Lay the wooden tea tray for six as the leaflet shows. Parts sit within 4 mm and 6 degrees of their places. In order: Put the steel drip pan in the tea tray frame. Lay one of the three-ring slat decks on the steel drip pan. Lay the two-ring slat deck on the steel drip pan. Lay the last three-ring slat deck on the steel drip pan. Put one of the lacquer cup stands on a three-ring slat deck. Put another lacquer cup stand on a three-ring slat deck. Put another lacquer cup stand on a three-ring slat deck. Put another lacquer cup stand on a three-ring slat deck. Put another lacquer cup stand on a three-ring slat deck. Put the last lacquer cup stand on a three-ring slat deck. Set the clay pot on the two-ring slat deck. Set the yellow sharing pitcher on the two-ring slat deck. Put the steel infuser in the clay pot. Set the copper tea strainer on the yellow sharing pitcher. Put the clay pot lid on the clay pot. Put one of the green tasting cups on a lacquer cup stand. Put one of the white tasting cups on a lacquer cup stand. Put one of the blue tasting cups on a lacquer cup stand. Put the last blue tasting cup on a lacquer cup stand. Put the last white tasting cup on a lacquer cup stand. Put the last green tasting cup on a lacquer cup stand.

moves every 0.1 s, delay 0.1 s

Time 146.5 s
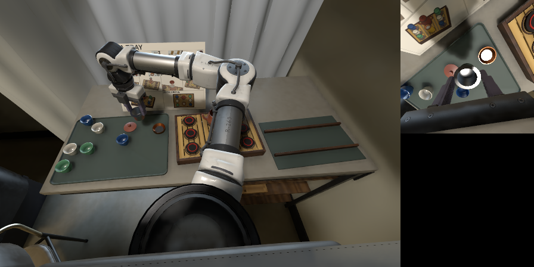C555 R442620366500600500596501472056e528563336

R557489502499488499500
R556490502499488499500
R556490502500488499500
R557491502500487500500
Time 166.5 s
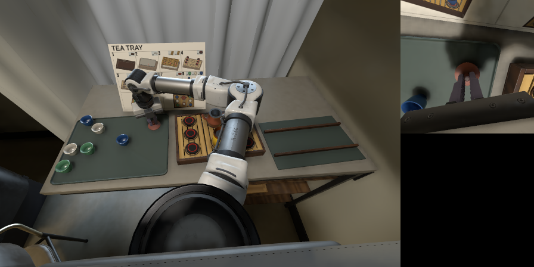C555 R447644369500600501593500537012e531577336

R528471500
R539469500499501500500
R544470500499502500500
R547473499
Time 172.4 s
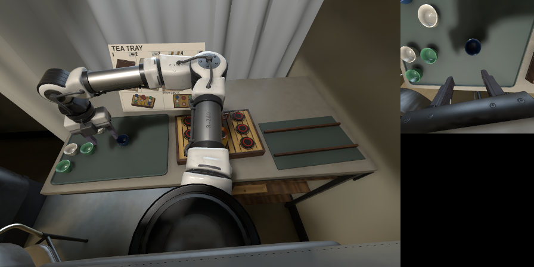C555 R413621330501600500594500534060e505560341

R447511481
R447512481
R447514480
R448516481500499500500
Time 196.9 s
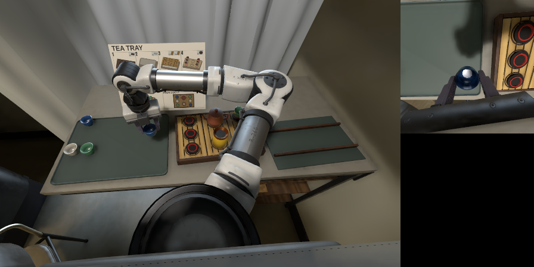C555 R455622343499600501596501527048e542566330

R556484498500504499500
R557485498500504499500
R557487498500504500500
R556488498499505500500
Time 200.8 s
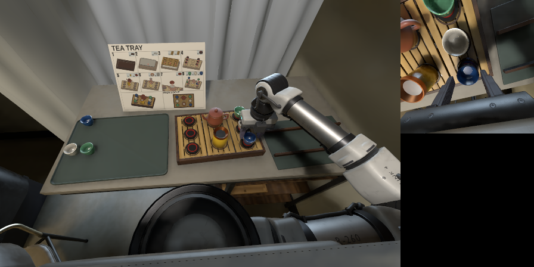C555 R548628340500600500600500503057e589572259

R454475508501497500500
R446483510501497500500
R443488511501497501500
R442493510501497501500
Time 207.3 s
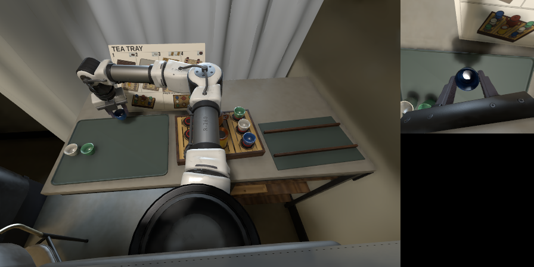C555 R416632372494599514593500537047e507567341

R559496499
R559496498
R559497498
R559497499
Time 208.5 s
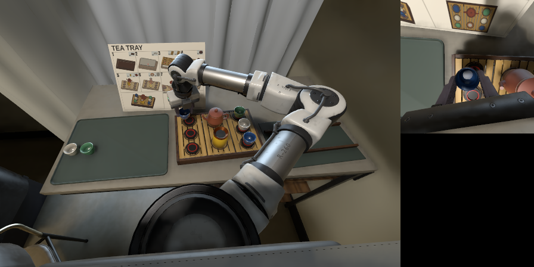C555 R485628369494599513593500537047e564565313

hold
hold
R500500500
R500501500
R500504500
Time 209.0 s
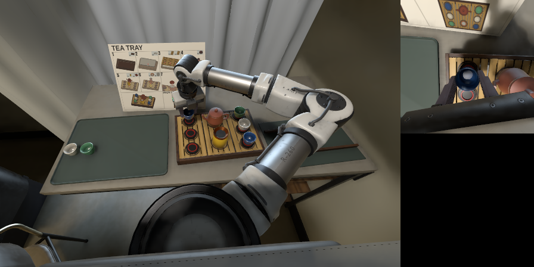C555 R488628369495599513593500537047e566565311

R500507500
R500508500
R500508500
R500508500
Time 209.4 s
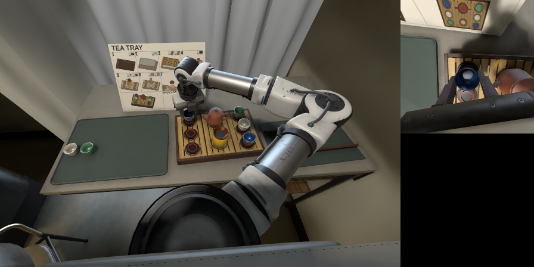C555 R488631369495599513593500537047e566566311

R500507500
hold
R500502500500500500510
hold
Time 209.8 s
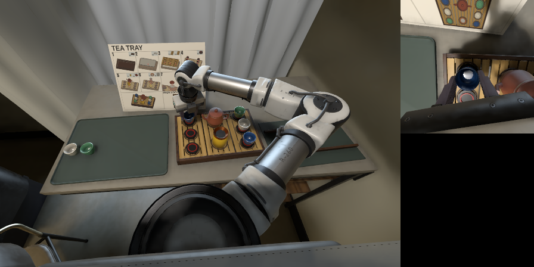C555 R488633369495599513593500537047e566567312

hold
hold
hold
hold
hold
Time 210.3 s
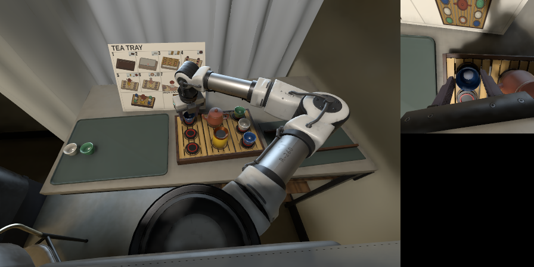C555 R488633369495599513593500537057e566567311

hold
R500493500
R500486500
R498481499
R494483497
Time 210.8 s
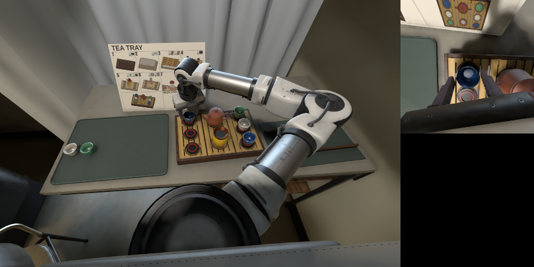C555 R488630369495599513593500537057e566566311

R482487494499498500500
R469492491499496499503
R457495488499494499500
R449497485499493499500
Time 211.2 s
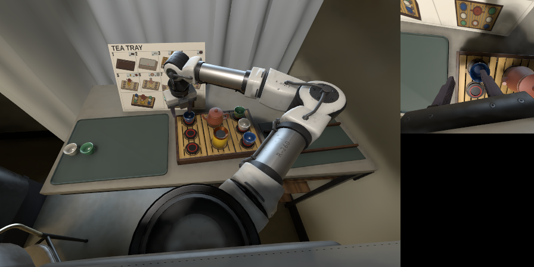C555 R479625366495599512592500540057e562562315

R446498483498493500500
R446499483498493500500
R446500484498493499500
R446500484498493499500
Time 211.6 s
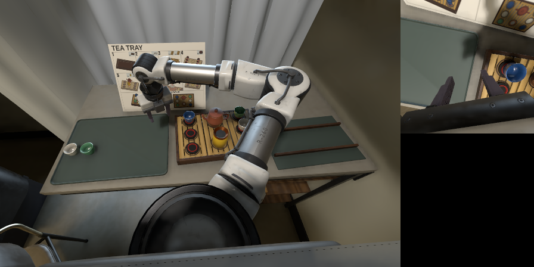C555 R454624359495600509586500550060e544560329

R446501484498493499500
R446501484499494500500e453505520
R446502484499493500500
R446503484499493499500
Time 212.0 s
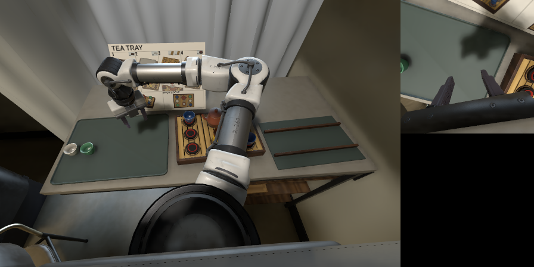C555 R432625353496600506581500558060e524562337

R446503484498493499500
R446503483498493499500
R447504484499493500500
R447505484499493500500
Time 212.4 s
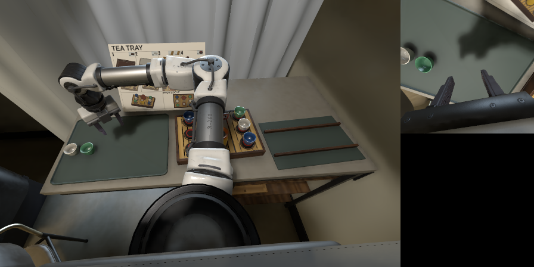C555 R412626347497600503576500565060e507562341

R446506484499494499500
R446507484499494499500
R447509484499493499500
R448511485499493500500
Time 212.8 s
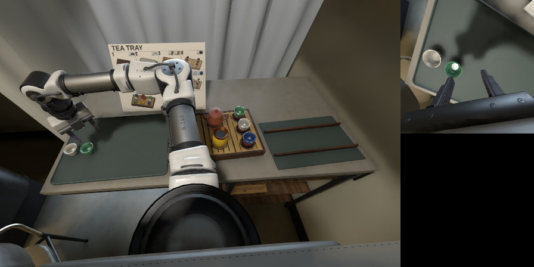C555 R390629340499600502569500572060e484564340

R451514485499494500500
R457517487499495499500
R471517492500496500500
R485515496500498500500
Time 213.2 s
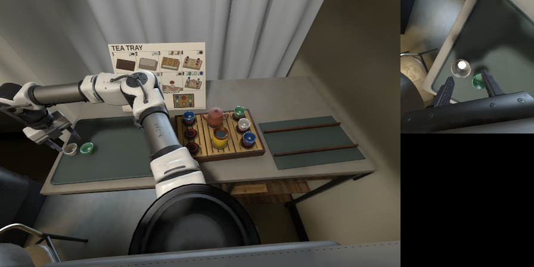C555 R370636334500600500563500578060e460570333

R495508499
hold
hold
hold
R500507501
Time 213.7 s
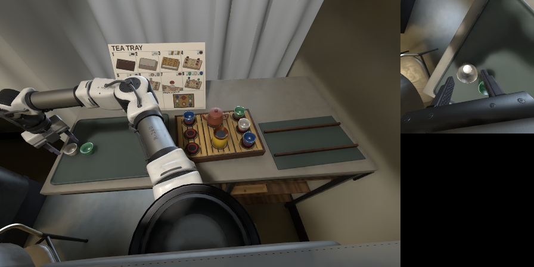C555 R369638334500600500562500578060e459571333

R500514501
R500517500
R500514500
R500508500
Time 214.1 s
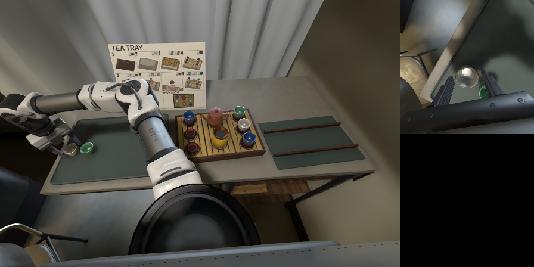C555 R369643334500600500562500578060e459573332

hold
hold
R500500500500500500483
hold
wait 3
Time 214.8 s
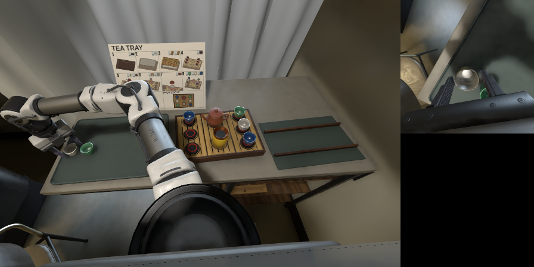C555 R369645334500600500562500578059e459574332

hold
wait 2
R500492500
R502484500
R509472501500501500500
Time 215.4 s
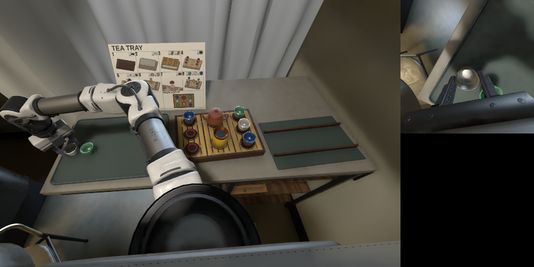C555 R369644334500600500562500578048e459574332

R519465503500502500500
R534467505500504500500
R545474507500506500500
R553482508500506500500
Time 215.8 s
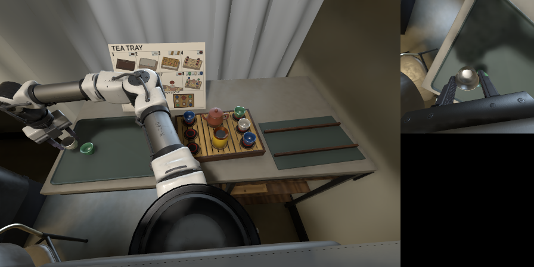C555 R379630336500600500565500576048e472565337

R555487508500507499500
R556491508500507499500
R556494508499507499500
R557496508499507500500
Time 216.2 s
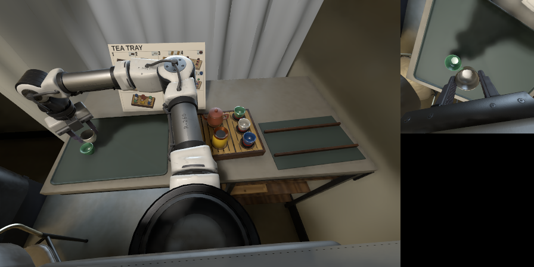C555 R398625338500600501572500570048e489562341

R557497508499507500500e556499498
R557499509500507499500e556501495
R557500509500507499500
R556501508500507499500
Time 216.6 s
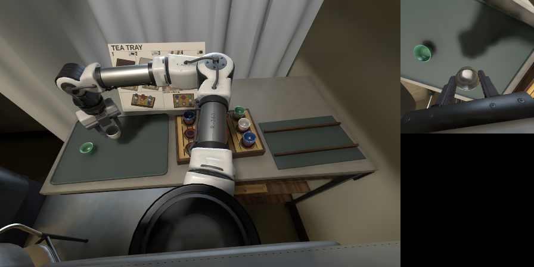C555 R421623341500600500578500562048e512561340

R556501508500507500500
R556502508500507500500
R557503509499507499500
R556504508499507499500
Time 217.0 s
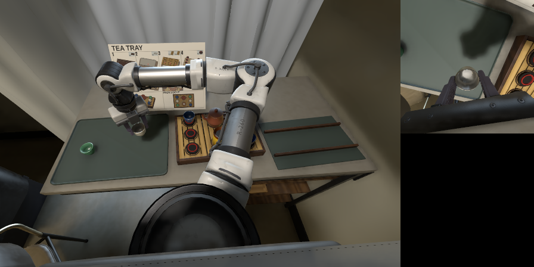C555 R448624345499600500585500553048e540561331

R556504508500507499500
R556505508500507500500
R556505509500507500500
R553506508500507500500
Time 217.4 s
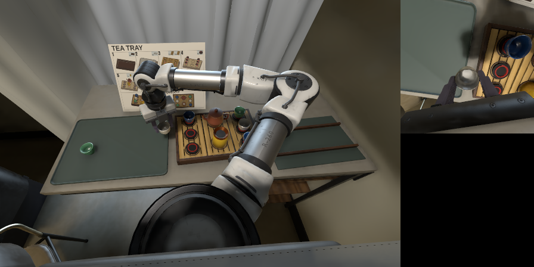C555 R468625348500600500589500546048e555562321

R549507507500506499500
R536507505500504499500
R523506503500503499500
R510503502
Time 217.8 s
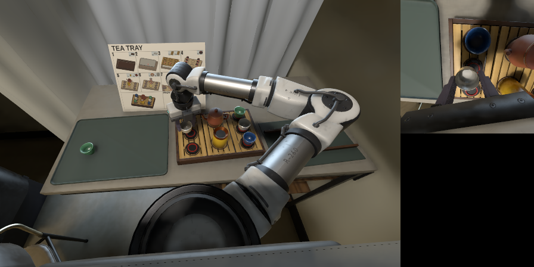C555 R487628351500600500592500538048e568563309

R504501501
hold
R500500500
hold
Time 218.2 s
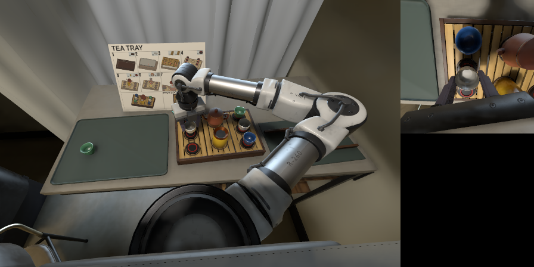C555 R490629351500600500593500537048e569564307

R500505500
R500510500
R500512500
R500510500
hold
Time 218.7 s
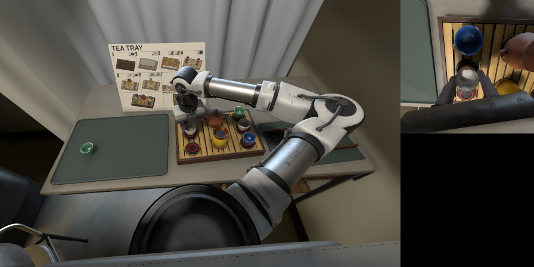C555 R490633351500600500593500537048e569566308

R500502500500500500510
R500501500500500500509
hold
hold
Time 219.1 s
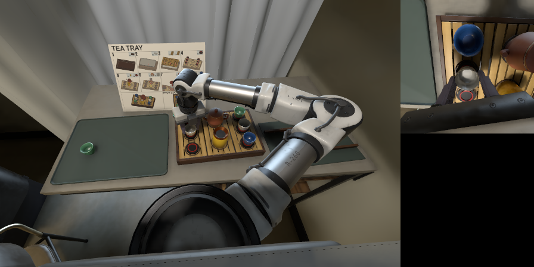C555 R490634351500600500593500537048e569566308

hold
hold
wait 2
R500492500
R499485500
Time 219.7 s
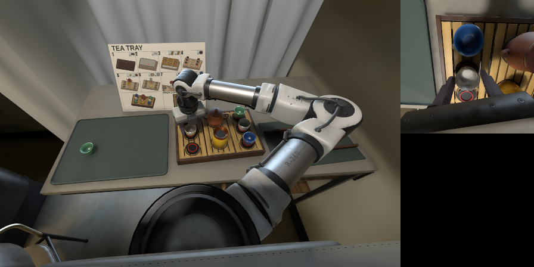C555 R490634351500600500593500537057e569566308

R497481499
R493483498
R479487497
R464491494500500500503
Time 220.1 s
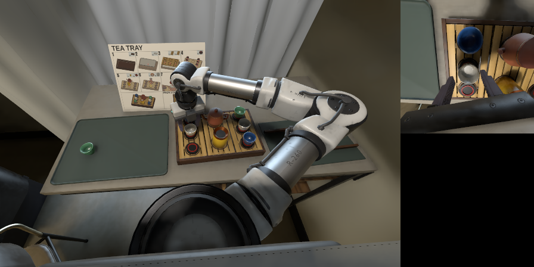C555 R489627351500600500593500537057e568562308

R451495492
R445497491
R442499491
R442500491
